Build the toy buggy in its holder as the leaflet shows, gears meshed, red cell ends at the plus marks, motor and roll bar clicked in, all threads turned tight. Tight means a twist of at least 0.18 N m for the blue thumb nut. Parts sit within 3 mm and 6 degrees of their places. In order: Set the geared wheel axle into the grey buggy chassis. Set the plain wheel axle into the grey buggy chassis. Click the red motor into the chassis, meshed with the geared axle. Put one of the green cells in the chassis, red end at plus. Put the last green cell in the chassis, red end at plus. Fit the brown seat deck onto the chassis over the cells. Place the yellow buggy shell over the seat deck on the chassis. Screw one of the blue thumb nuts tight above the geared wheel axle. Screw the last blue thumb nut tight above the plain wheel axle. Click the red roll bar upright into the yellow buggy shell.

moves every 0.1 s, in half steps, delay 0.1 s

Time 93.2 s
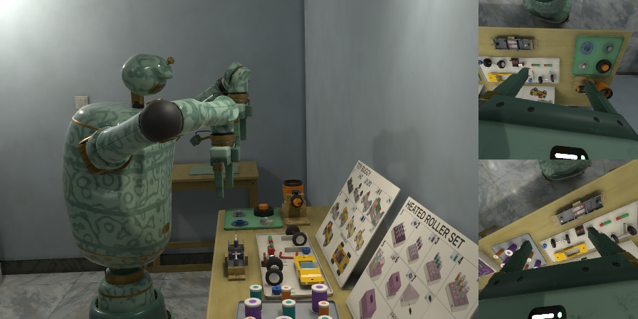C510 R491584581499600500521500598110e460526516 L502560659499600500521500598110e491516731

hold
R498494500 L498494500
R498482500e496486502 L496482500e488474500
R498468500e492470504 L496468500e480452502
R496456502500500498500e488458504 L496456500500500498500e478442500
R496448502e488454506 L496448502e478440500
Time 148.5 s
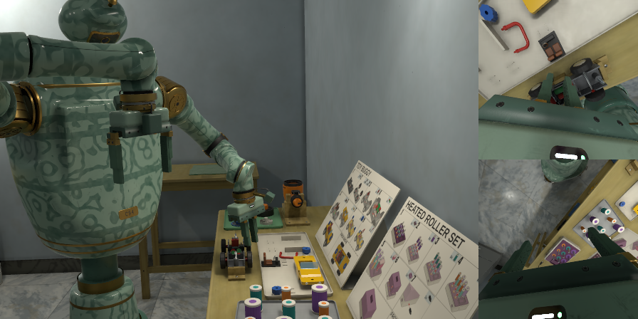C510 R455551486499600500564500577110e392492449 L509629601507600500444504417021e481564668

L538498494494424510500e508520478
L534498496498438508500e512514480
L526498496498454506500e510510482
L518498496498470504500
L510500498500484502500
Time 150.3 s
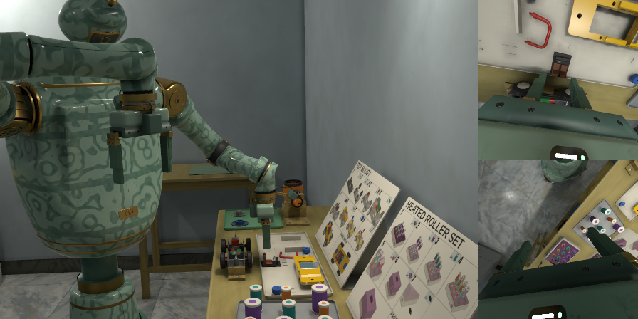C510 R455551486499600500564500577110e392492449 L518631599500600500497500400045e483569661

L506546496
L504546496502498500500
L502540498
L500528500e486516490
L500516502
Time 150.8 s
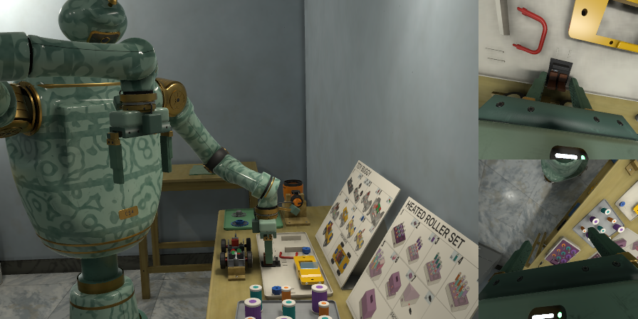C510 R455551486499600500564500577110e392492449 L518642598500600501498501400045e480574657

hold
hold
hold
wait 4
L498498502500500500486
hold
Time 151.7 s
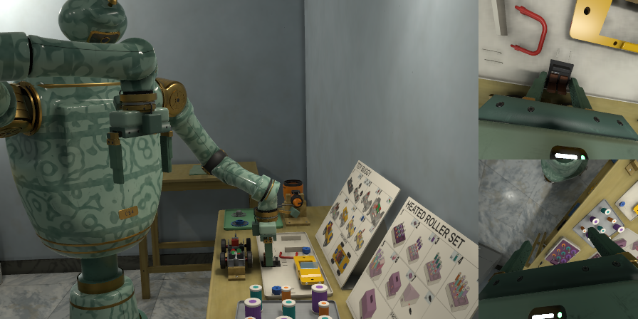C510 R455551486499600500564500577110e392492449 L518643598500600501498501400034e480575657

hold
hold
L500500500500500500496
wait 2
L500482500
L496462500500502500500
L480444506500516500500
L466434510500534504500e514460536
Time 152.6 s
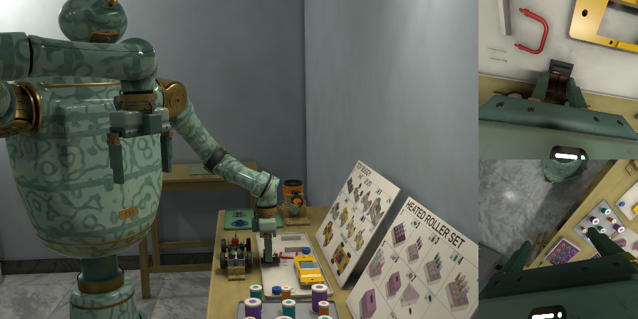C510 R455551486499600500564500577110e392492449 L518638598500600501496501400035e482571660

L458450514502562508500e514462530
L454476516504586510500e512468524
L454490514502598512500e510474518
L456496514500600512500e506478516
L458500514498596512500e502480514
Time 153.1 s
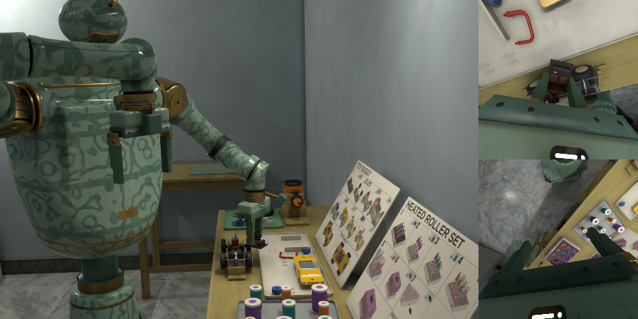C510 R455551486499600500564500577110e392492449 L506628602494600503431498427035e484562667

L456502514496592512500e500484512
L460502512496580512500e500488510
L466502510496564510500e498492508
L476504508498542506500
L484506506498520504500
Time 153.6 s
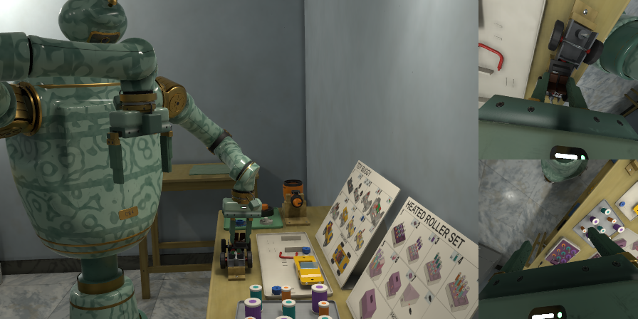C510 R455551486499600500564500577110e392492449 L496629605487599506401488493035e484559670

L492504502
L498502502500502500500
hold
hold
hold
